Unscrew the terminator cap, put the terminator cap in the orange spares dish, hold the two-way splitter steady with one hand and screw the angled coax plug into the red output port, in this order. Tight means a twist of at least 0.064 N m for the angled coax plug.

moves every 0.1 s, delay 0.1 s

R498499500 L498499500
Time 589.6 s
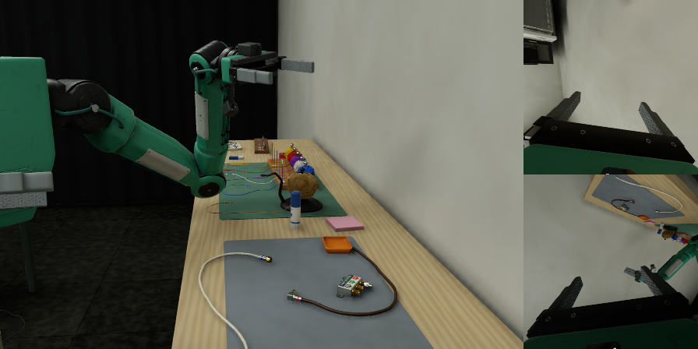C515 R438541386588508547454541579110e343617359 L516511468573508433568487572110e464582557

R499499500501499500500 L499500500501501499500
R500500501503499500495 L499501499502502499497
R504501504510495501500 L501507498505505496500
R508502507519490501493 L504516497510510492494
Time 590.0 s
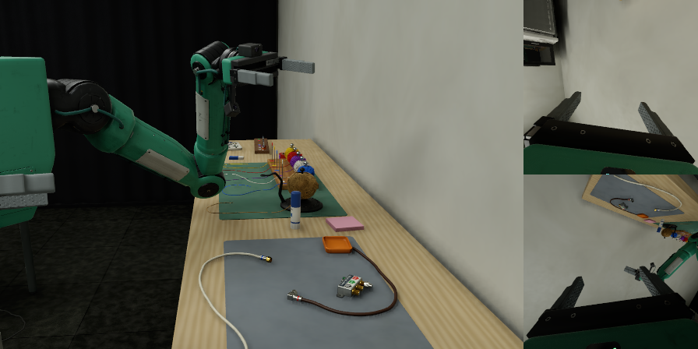C515 R438542387587506549453538580105e344618359 L517512467572509431569485570107e463582557

R512503511529485503500 L507525496516516489500
R516504514537481505493e510512542 L508531495520520486496
R518504515540479507500e514510546 L509535494522522484500
R518504515541478510493e515507544 L511538494524524483494
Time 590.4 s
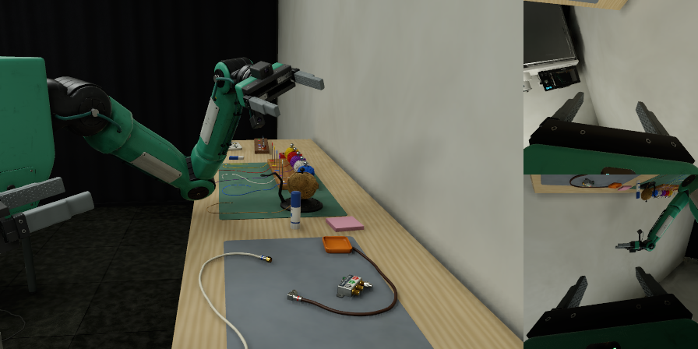C515 R446543393570479568430490570091e348623377 L521527465551518416579452538098e455584562

R517504514540477512500e515504541 L512540492527526482500
R517505514538477514493e515501539 L512544491529528480495
R517505514537477516500 L513547491530530478500e522468505
R517504514536476517494e506500519 L513549492531531478495e528459503
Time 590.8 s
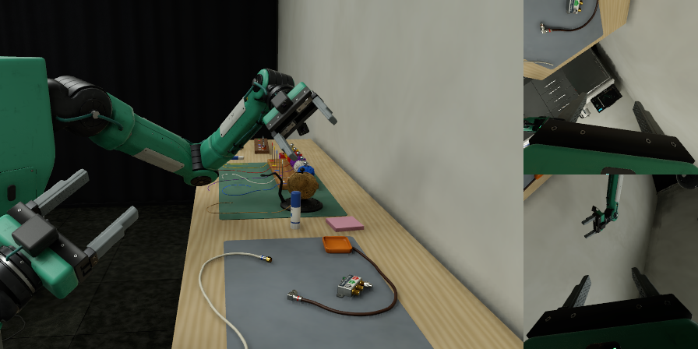C515 R453545399555453569419449530077e353624390 L526544462527540412569428488087e459576565

R517504514536476518500e502500509 L513546492530529479500
R516504513535475520493e499500504 L511540492527526481500
R515504513534475520500e500500506 L508532495522522484500
R516504514533476521500e498501502 L507527497519518487500e519465493
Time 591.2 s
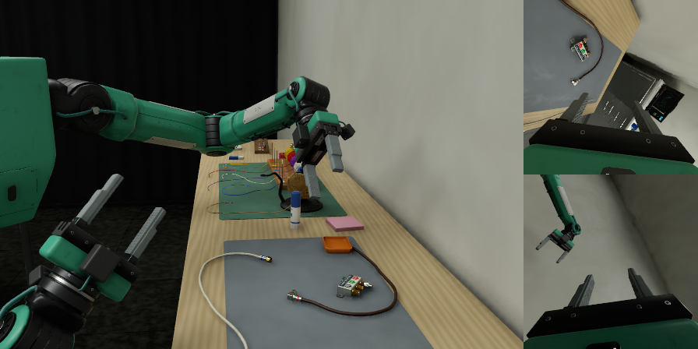C515 R461547405547433557439429466064e354624397 L532564458508569428530430435082e470556566

R516505514532477522494e498501504 L508527498518516488495e519501481
R516505513531477523500e498501508 L508530496519518486500e519523472
R517505514531476524493e498500504 L509536493522522484500
R517504515532476525500e498500500 L512542492527526481500
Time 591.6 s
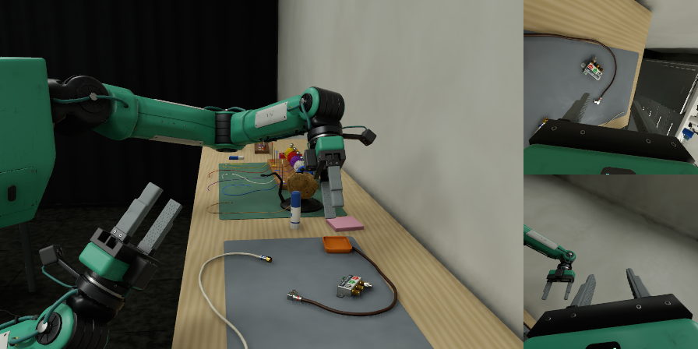C515 R470549412556426538489449415051e353624400 L536579457506588452490453412077e481555556

R516504514532478526494e498501497 L513543491528527480500
R516504514532479527500e500500490 L511540492526525482500
R516504515532480527496 L508530495520519486500
R517504515531481528500 L504516497512511491500
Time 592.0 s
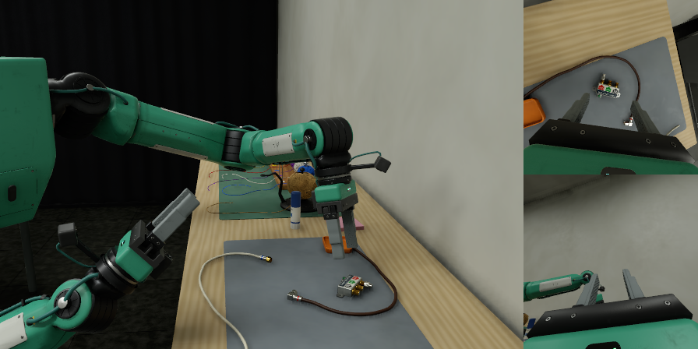C515 R477551417571435525527493404041e352624398 L541595454517597481452491413077e486561544

R517504515530483530500 L501506499505505496500
R517504514530485531500
R517504514529487531500
R517504515529489533500
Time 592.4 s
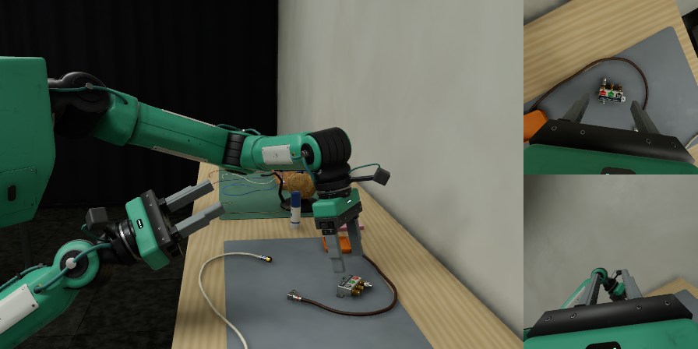C515 R485553424590460521540551424041e358622387 L542598453521597486445500416077e488562541

R515504515526491532500
R512504513521493528500e530486501
R509502510516495521500e524488502
R505500505509497512500e515492503
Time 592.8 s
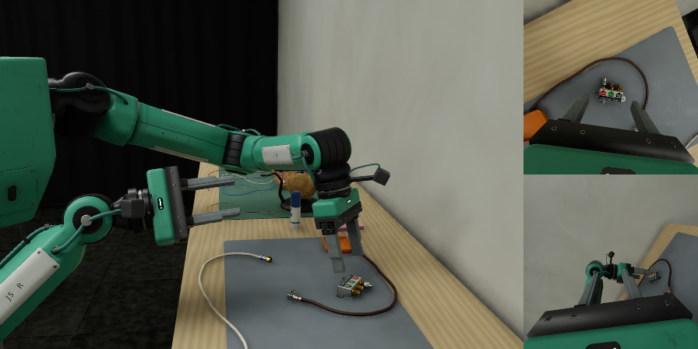C515 R492555430597494524517587454041e370616385 L542598453521597486445500416077e488562541

R501499501503499505500e507496502
R499499500
hold
hold
hold
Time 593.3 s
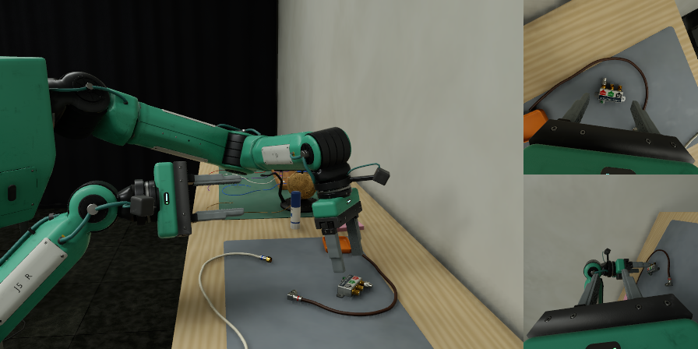C515 R493555431597500526511591459041e374614386 L542598453521597486445500416077e488562541

hold
R497498499 L498498499
hold
L498498500
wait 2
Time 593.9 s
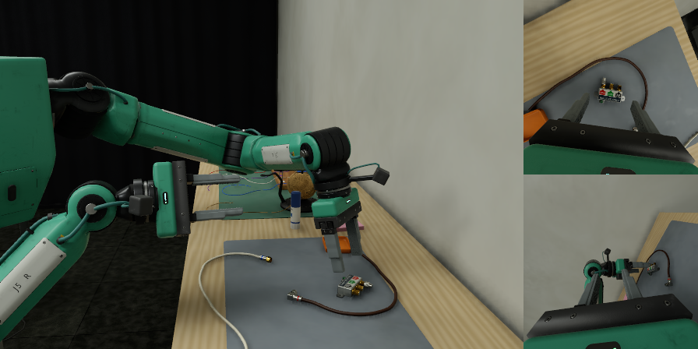C515 R493555430597500526511590459041e374614386 L542598453521597486445500416077e488562541

L499500500500500500497
L499502499500500500492
L499509499
L500516499500500499497
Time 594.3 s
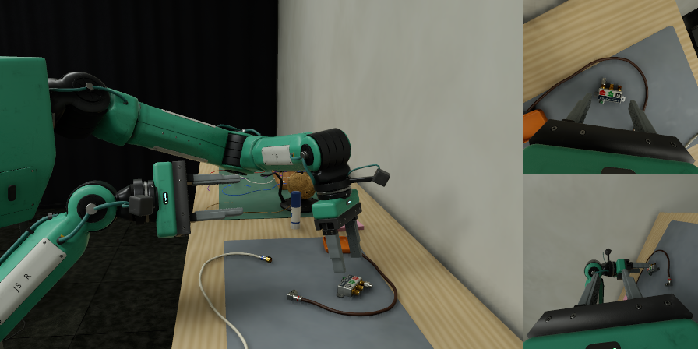C515 R493555430597500526511590459041e374614386 L542599453521597486445500416069e488563541

L501518499
L501517499
L501514499
L500510499
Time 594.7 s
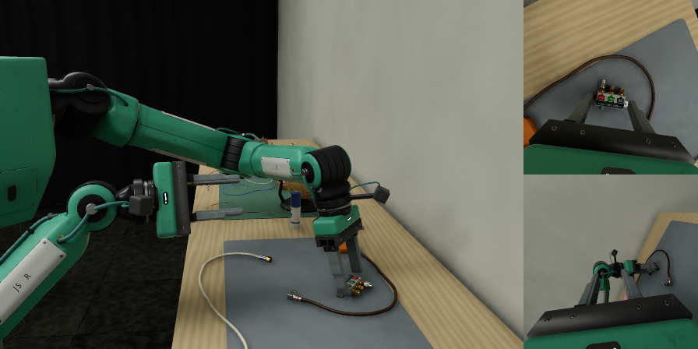C515 R493555430597500526511590459041e374614386 L543608453521597486445500416066e487565541

L499505499
L499501500501500500460
L499499500501500500460
L499499500500500500460
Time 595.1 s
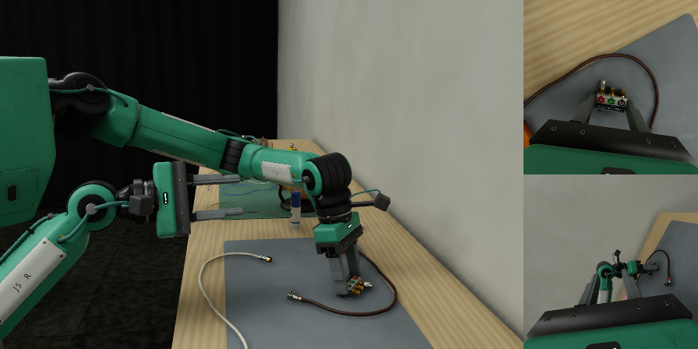C515 R493555430597500526511590459041e374614386 L543610452521597487445501416054e487566540

L499499500500500500490
L499499500500500500490
L499498500500500500490
L499496500
R499499500 L498488499499499499500
R500499501 L496480498498498499500
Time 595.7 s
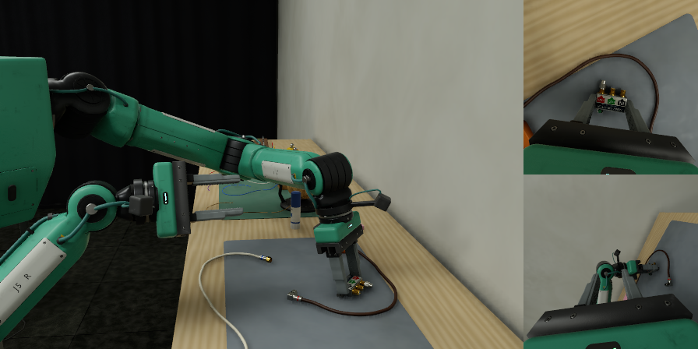C515 R493555430597500526511590459041e374614386 L543610452521597487445500416054e487566540

R505498502e507496497 L493468496497495500500e503497498
R510499503e511492493 L490458494495490501500
R514499503e514490491 L487451490493486502500
R517499504e515489496 L485447488491484502500
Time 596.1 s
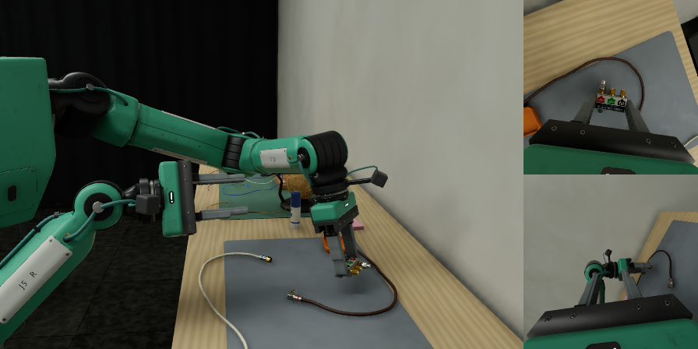C515 R496555431597500526511590459041e378611383 L540594450523596483455495411054e488563540

R518500505e515490501 L482445486489481502500
R518499506e516488497 L481447485488479502500
R519499505e518486493 L478449483487476502500
R518499504e516487496 L477453481486474502500e509495484
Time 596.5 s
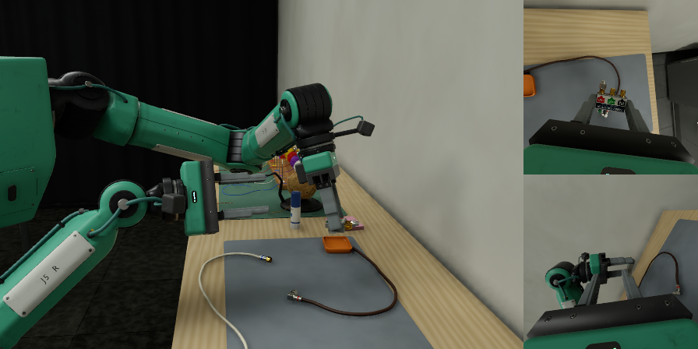C515 R504555434597500526511590459041e383608383 L534574445526593476480480404054e491561537

R516499504e513490501 L477459481486474502500e509490488
R512498504e512490498 L479468484487477502500e508489491
R507498502e509491493 L486481489491485501500e505491496
R503499500e506493492 L493491494495493501500e502493500
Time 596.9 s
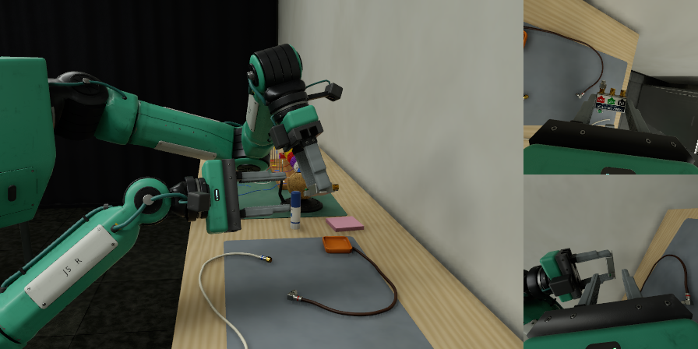C515 R512555436597500526511590459041e390602381 L524556436535588468520460411054e495557531

Re503496495 Le501496501
hold
hold
hold
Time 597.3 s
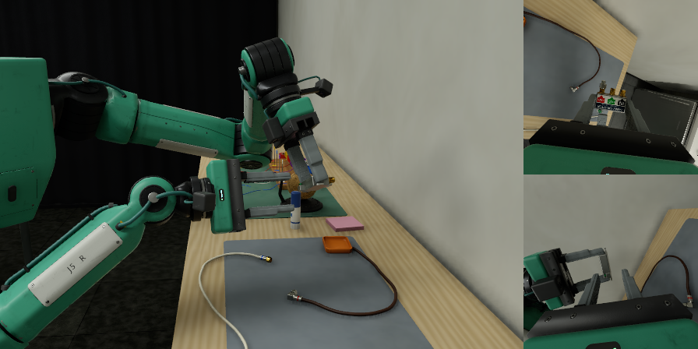C515 R513556436597500526511590459041e390601380 L524555435535588467523458412054e495556531

R499498501500500500497
R501497502500500500492
R506495505e508493504
R511494507500501500497e512488501
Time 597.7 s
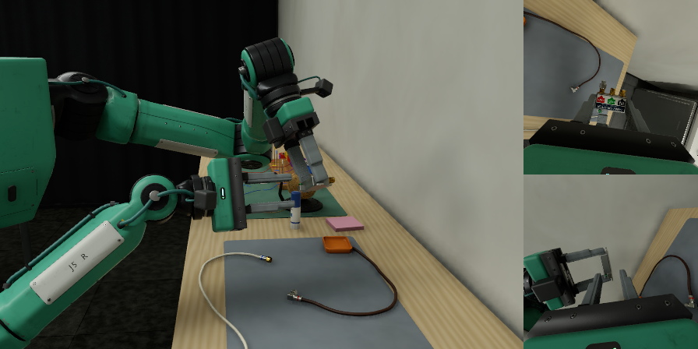C515 R514555437597500526511590459033e392600381 L524555435535588467523458412054e495556531

R514496507e514487501
R515497506e514486499
R515497505e514484495
R513497503500500499500e513483493
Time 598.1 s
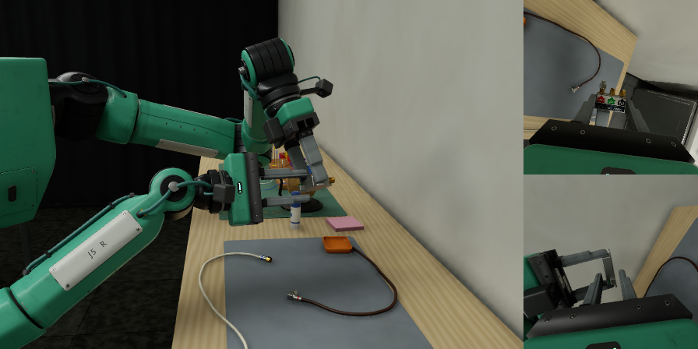C515 R522554440597500525511590459030e398594380 L524555436535588467523458412054e495556531

R508499502e508489496
R502499501500500500470
hold
R499498500 L498498500
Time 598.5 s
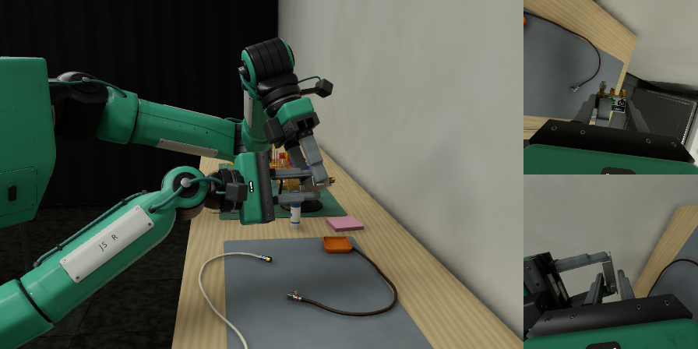C515 R524554440597500525511590459017e400591379 L524555435535588467523458412054e495556531

hold
L498499500500499499518
L498499500
hold
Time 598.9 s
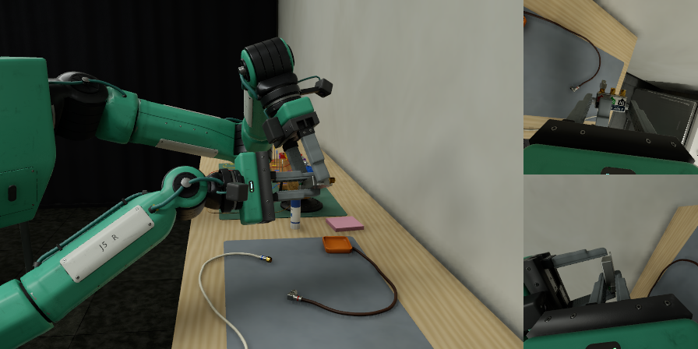C515 R524554440597500525511590459016e400591379 L523555436535588467523458412072e495556531

R498499500
hold
L498497500
L497495501
L494488504500501501500
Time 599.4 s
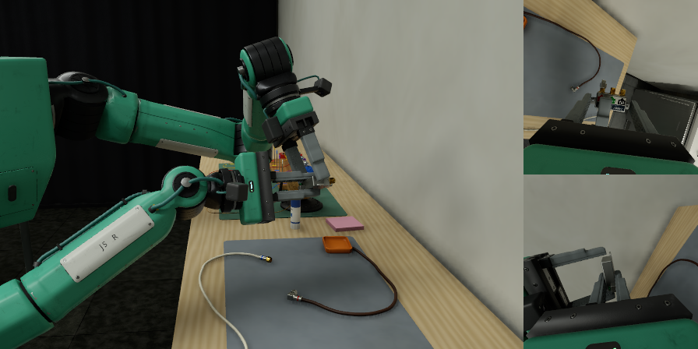C515 R524554440597500525511590459016e400591379 L523554436536587467523458412072e495555531

L493482508500502502493e501486507
R499498500501499500500 L496480513500505509500e501475512
R499499500503496500500 L501481518500510517487e499480514
R501501499507491500500 L507486521497516526500e498486511
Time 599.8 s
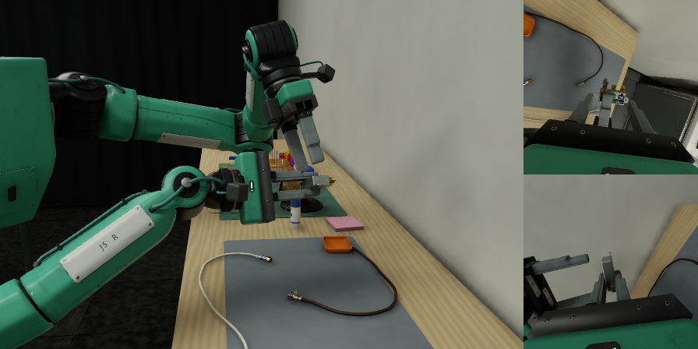C515 R524554440596500528512591461016e400591378 L522546441520591465522461411053e495547536

R502502498511485500500 L511492520492520533487e499492506
R502502498515480500500 L511497515485520535500e499503501
R502501497519477500500 L508502509479518534492
R502501495520476500500 L506509503474513531500
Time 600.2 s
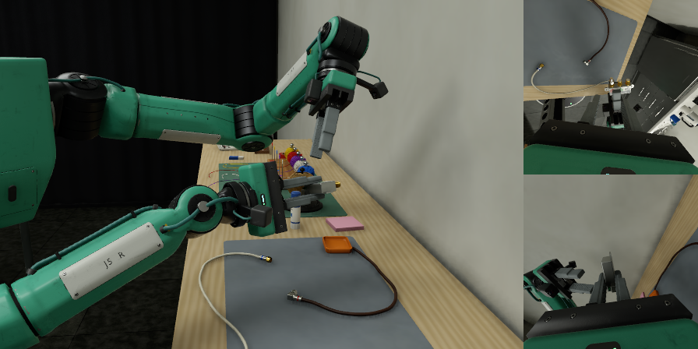C515 R526556440587493548518596481016e401584366 L527545448470582452517455412032e495546537

R503500492519477500500e520425466 L507515498470508528500
R502499491516480500500e519441488 L508518496471503523500
R500499494513483500500e515464504 L508517497475500517500
R499499497508489500500e510483509 L505510498484499510500
